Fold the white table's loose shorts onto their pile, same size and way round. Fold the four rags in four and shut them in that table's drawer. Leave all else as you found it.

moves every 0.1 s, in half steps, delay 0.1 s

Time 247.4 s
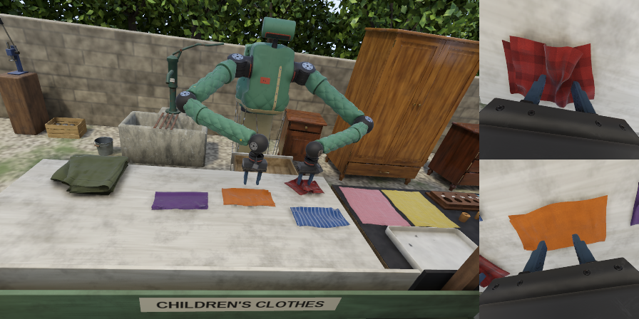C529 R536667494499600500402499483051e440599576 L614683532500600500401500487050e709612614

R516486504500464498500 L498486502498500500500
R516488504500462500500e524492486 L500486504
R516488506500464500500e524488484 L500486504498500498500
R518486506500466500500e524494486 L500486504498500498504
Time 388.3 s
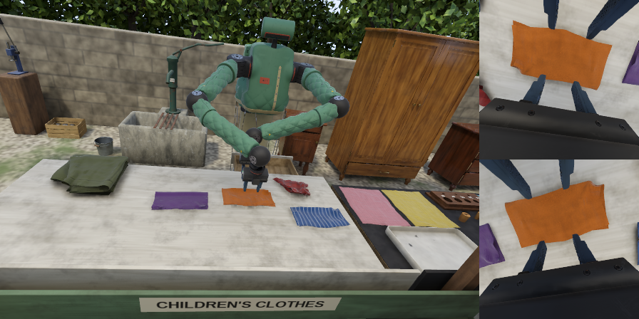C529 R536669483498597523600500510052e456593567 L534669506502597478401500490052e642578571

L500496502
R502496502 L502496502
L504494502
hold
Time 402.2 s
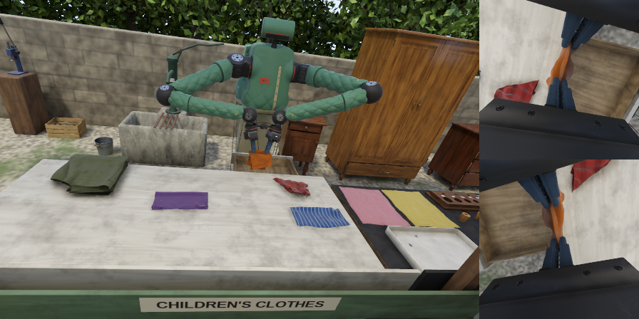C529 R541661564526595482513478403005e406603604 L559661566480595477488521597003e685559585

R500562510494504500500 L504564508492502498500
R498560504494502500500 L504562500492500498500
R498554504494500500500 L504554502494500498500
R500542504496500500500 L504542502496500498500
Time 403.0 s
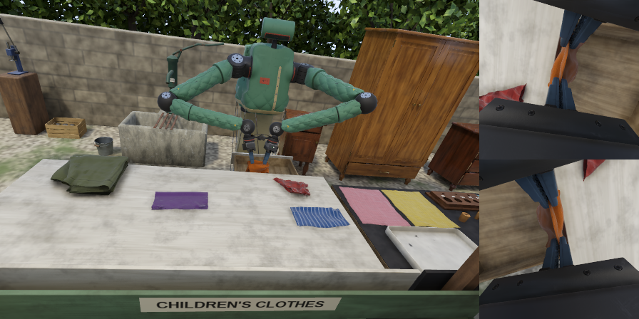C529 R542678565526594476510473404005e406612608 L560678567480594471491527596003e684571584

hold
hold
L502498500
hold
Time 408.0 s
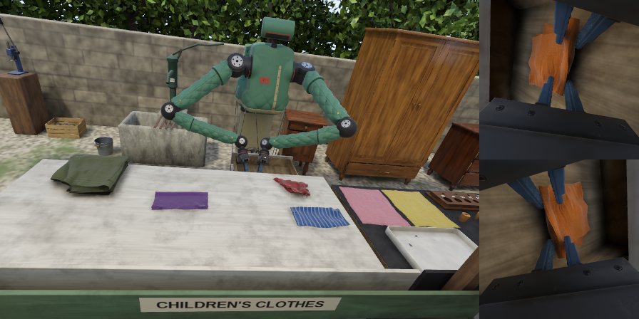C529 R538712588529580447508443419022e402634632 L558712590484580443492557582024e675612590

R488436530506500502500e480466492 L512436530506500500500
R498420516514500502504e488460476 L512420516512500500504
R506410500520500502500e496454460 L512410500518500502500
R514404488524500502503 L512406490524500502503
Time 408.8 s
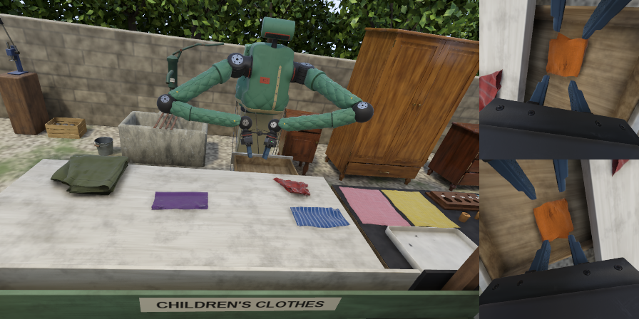C529 R541678587527590467505464407036e402618617 L564678589481591464495536593038e688580587

R534430462508518496500 L540428450510518494500
R540432456510518496500 L546434440510518494504
R542440452510518496500 L550440434508518496500
R546448448508518494504 L552446428508518496503e534410526
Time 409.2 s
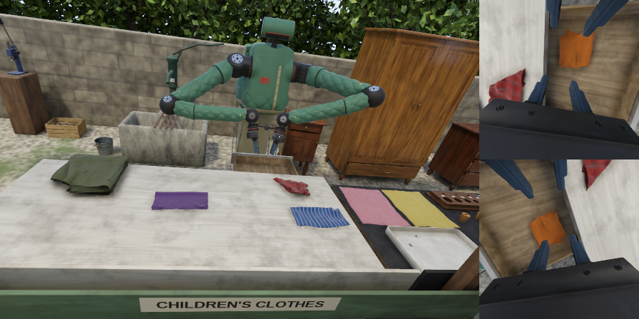C529 R549664578525592470491471405041e411618607 L573664576480594473509529595042e697558592

R546458446508518494500 L550458426510518496500
R544470448508520496500 L546470426508520494500
R544480448504522496500e554510458 L544482428506522494500
R546488448502524494500e556512462 L540488428504524494500
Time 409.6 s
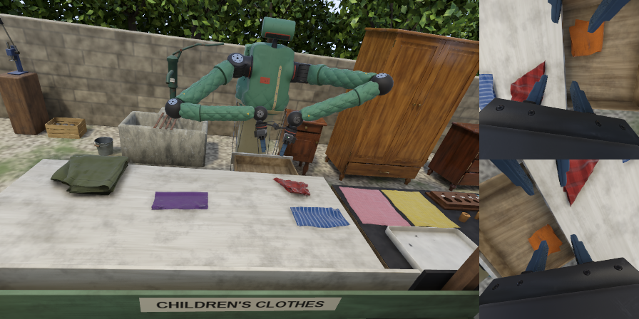C529 R557657567524593472478477405045e419618599 L582658561481596481522523595045e701546596

R548490444502528492500 L540490424502528494500
R548492444500528494503 L540492424500528492503
R550494442500528494500 L540492418500528492500e490500492
R550492440500528494500 L538494416502528494504e486506488
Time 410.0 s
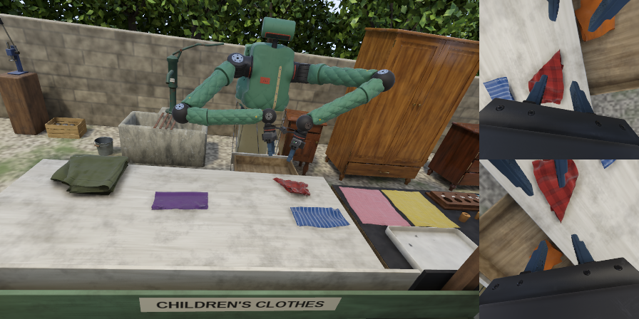C529 R569656553522592468455480413048e434623590 L592656542482598487544520588048e702541597

R550492438502528494500 L540494414502528494500e484514486
R552494436502528494500 L538494414500528494500e480522482
R552494436500528494500 L536494416500528494500e478526480
R552494436500528494504 L536494414500528492500e476530478
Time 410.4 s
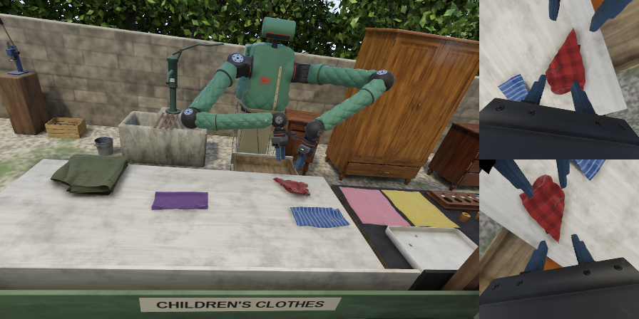C529 R581655538519592465437484424048e449626584 L600655523484598492563516576049e699543595

R552496436500528492500 L536496416500528492503e470534474
R552494434500528492500 L532494416502528494500e462532470
R550496434500528494500 L532496418502528494500e458536468
R550496434500528494500 L530498420500530492500e456540468
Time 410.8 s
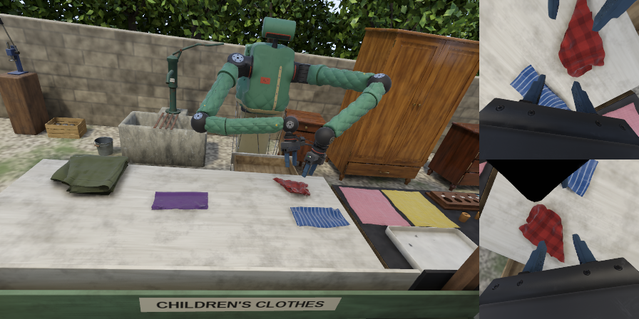C529 R591655526517591463424488437052e460627580 L607655506487599497576512564052e695546592

R550500432498528492500 L528502422498530492500e452538468
R548506432498528492500 L528506424498528494500e446538466
R548512432498530494503 L526512426498528492500
R548518434498528494500 L524518430496528492503
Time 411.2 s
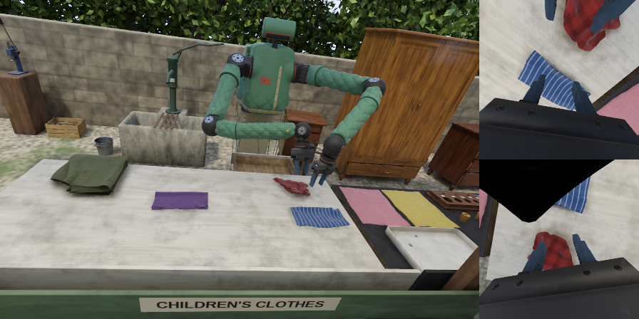C529 R602657510513591460411492454052e476629576 L614657489491600499589508546052e688551586

R548524432496528492500e584500492 L524522430496528492500
R548530430496528492500 L524528430498528492500
R548530428498528492500 L522532428498528492500
R546532432498528494500 L520534434496528494500e414570466
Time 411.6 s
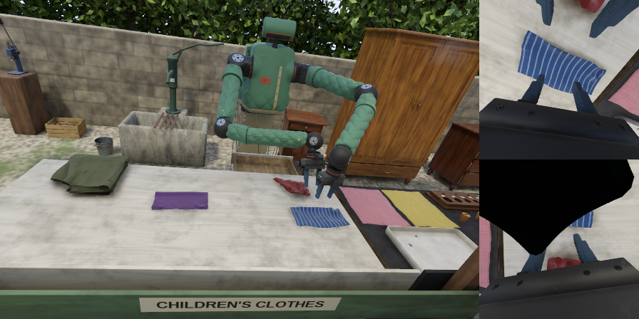C529 R614664493508590457403497477055e498629574 L620664471497600500597503523055e674563579

R536526444496522496500 L516526448496522494500e418560470
R524516462496514496500 L510516466498516494500e428554478
R510506480498508496500 L504506484e446544486
R502498496 L500498498498502498500e462530490
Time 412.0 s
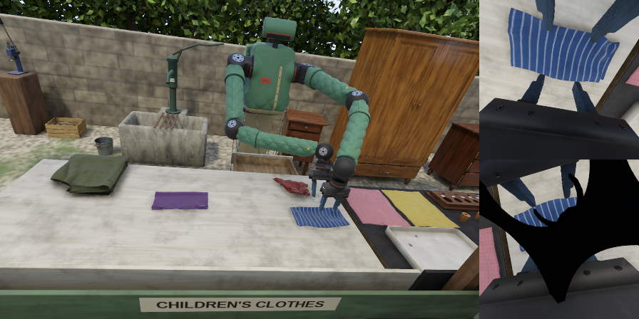C529 R621669483504589455401500490055e509628574 L623669462500600499599500510055e665569576

hold
hold
L498498502
hold
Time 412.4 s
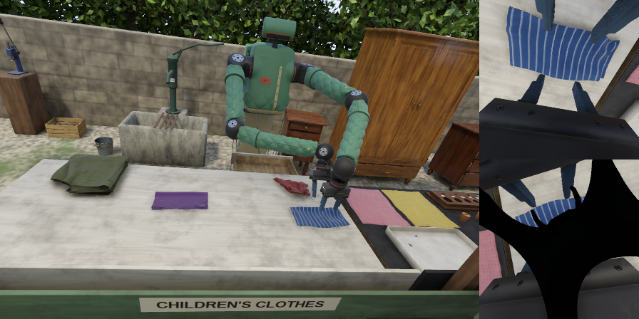C529 R621668483505589455401500490055e509628574 L623669462500600498599500510055e665568576

R496498500
hold
hold
hold
R498506500 L498506504
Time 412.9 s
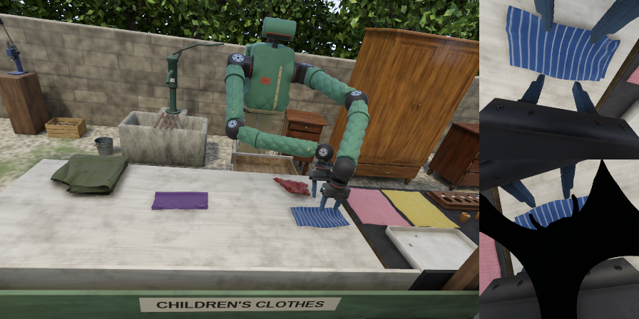C529 R620669483505589455401500490055e509628574 L623669462500600498599500510055e665568576

R498516496 L498516506
R498526494502500500500 L496528508502500500500
R498528494 L496530506
R498532496502498502500 L496534506502498500500
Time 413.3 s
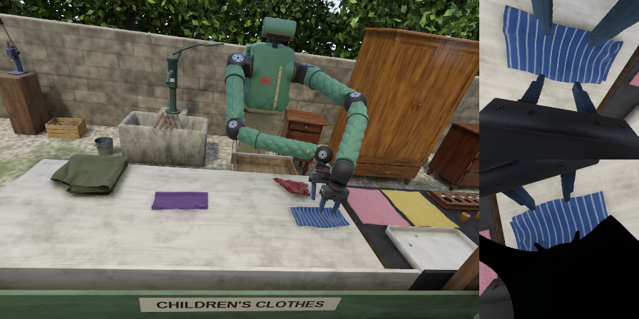C529 R621673482505589455401500490055e511630575 L623674462500600499599500510055e664573576

R498534498504498502500 L498534508502498500500
R498532500 L498534506502498500500
R498532502 L500532504502498500500e444552490
R498532502500498500500 L496532504e444548494
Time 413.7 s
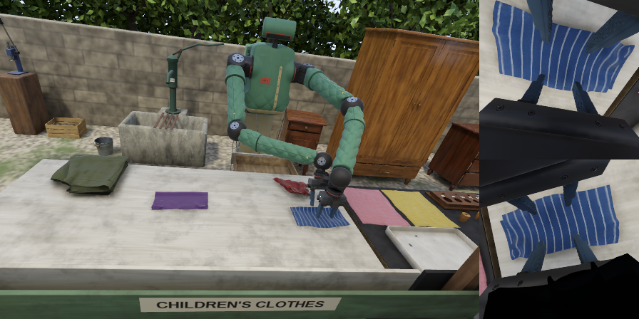C529 R620681481504590457401499489055e513632576 L623682463499600501599500512055e660579575

R498532502 L498530502
R498526502 L498526504
R498518502e522498502 L500518504
R498508502e520494498 L498506504
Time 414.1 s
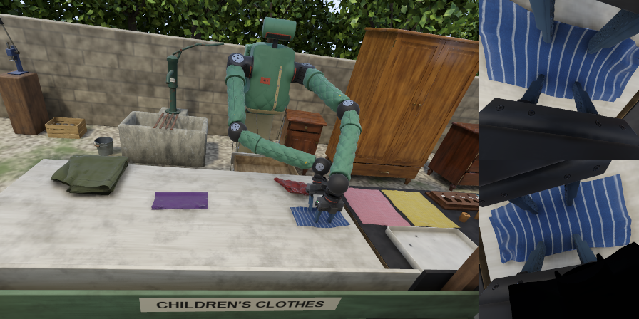C529 R620688481504590457401499488055e514633577 L623689463499600502599500512055e658583575

hold
hold
hold
hold
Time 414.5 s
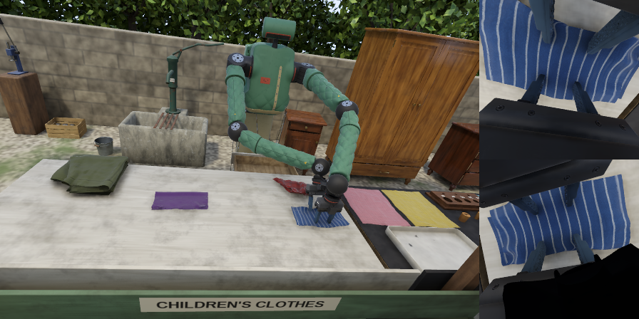C529 R621688481505590457401500488055e514633577 L623689463500600501599500512055e657583575

R498506502502500500492 L500504504500500500490
L500504504500500500490
L498504504500500500490
R496504502 L498504504502500500503
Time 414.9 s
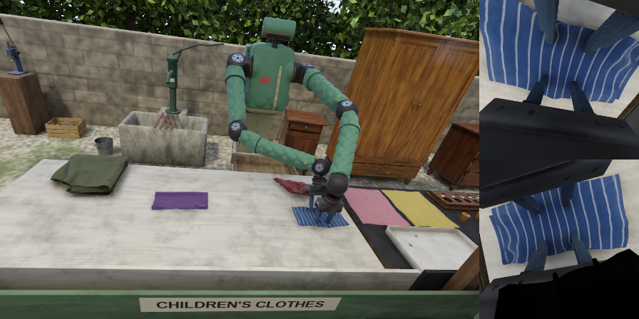C529 R621688481505590458401500488047e514633577 L623689463500600501599500512046e657583575

R496504502500500500493 L498504504502502500495
hold
R496504504 L498504506500500500500
hold
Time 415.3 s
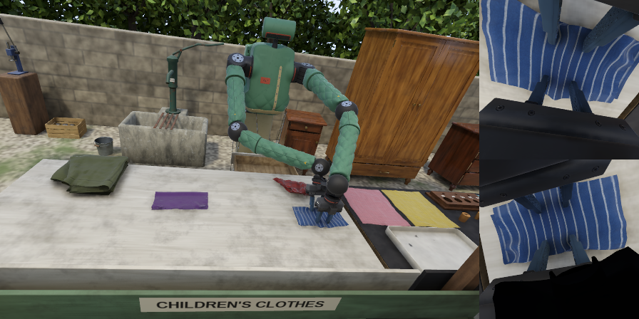C529 R620688481505590457401500488040e514633577 L623689463500600502599500512041e657583575

R498504504500500500493 L500504506500500500490
L500504506500500500490
R496504504502500500492 L498504506500500500495
hold
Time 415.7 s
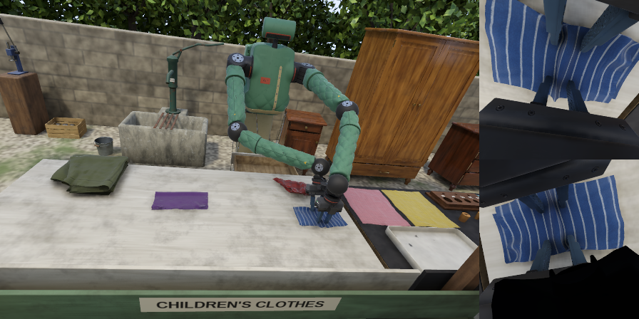C529 R620688481505590457401500488026e513633577 L623689463499600501599500512031e658583575

hold
L498502506502500500490
R498504504500500500493 L498502506502500500490
L498504506500500500500
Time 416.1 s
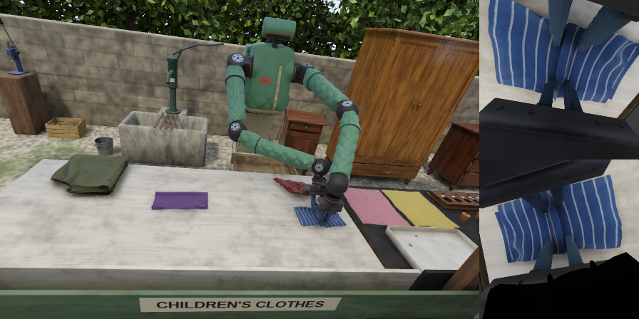C529 R620688481505590457401500488019e513633577 L623689463499600502599500512018e658583575

R498502504502500500492 L498502506500500500495
hold
R496502504
R496502504500500500494 L498502506500500500493
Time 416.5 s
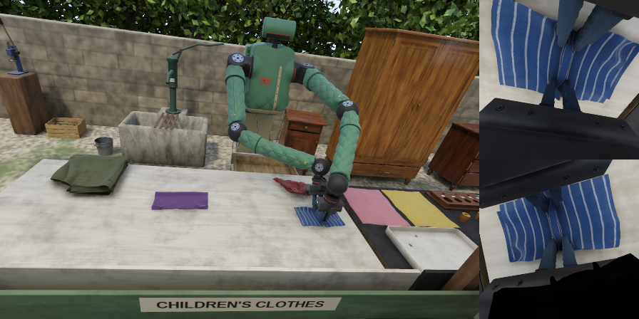C529 R621688481505590458401500488013e514633577 L623689464499600502599500512014e658583575

R496502504500500500494 L498502506500500500493
R498502506500500500495 L498506506500500500495
R498502504500500500495 L498504506500500500495
L498506504
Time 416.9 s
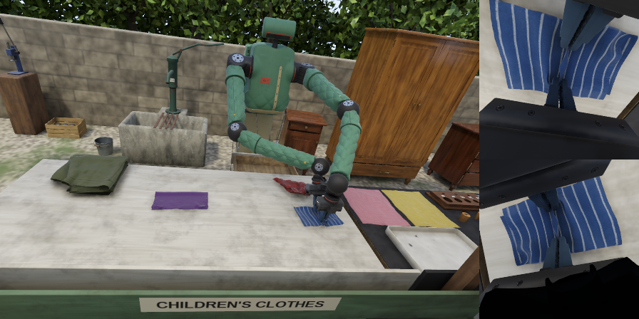C529 R620688481505590457401500488003e513634577 L623689464499600501599501512004e659582575

hold
hold
L498506504500500500490
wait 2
R496494504 L498496504
